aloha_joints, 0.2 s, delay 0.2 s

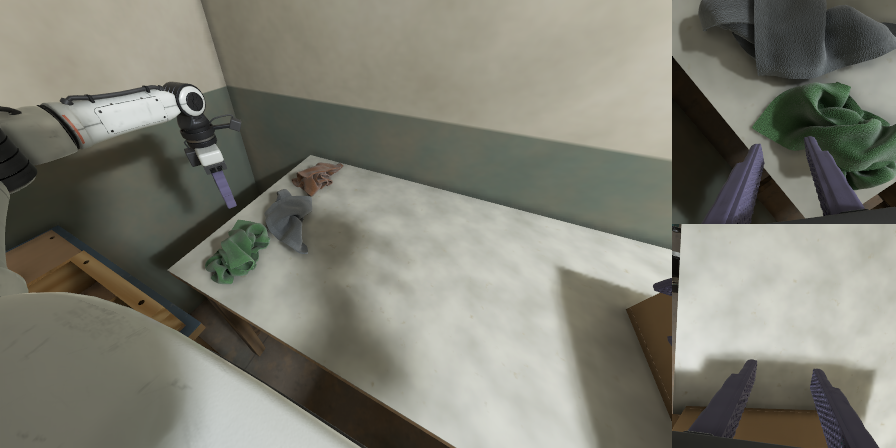R joints 127 62 -108 114 -77 91 -38, 430 -291 1071, 18 0 -98, 98 -3 18, 60. L joints 103 71 -108 72 97 -86 -30, 470 541 935, 1 -2 -100, -50 -86 1, 46. Torso joints 366. Base. Head 26 45. Camera 144 36 1338, 64 31 -70, 44 -90 0
[1.797, 1.235, -1.877, 1.255, 1.690, -1.501, -0.521, 0.36, 2.220, 1.091, -1.891, 1.995, -1.335, 1.580, -0.669, 0.47, 0.366, 0.000, 0.000, 0.000, 0.452, 0.779]

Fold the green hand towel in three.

[1.613, 1.218, -1.856, 1.101, 1.770, -1.271, -0.676, 0.34, 2.220, 1.091, -1.891, 1.995, -1.335, 1.580, -0.669, 0.47, 0.366, 0.000, 0.000, 0.000, 0.451, 0.779]
